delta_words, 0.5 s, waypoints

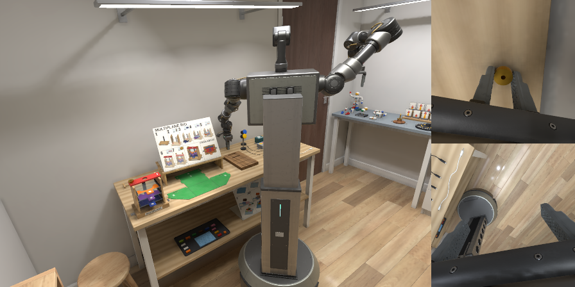R 869 307 1605, 0 100 0, 98 0 -20, 110. L 41 823 1932, -1 100 -1, -23 0 97, 26. Base. Camera 840, -3 37 93, 100 8 0

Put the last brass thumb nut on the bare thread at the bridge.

R right 0 L left 19 up 48 near 13 tipaway 0 close 26 B500500500
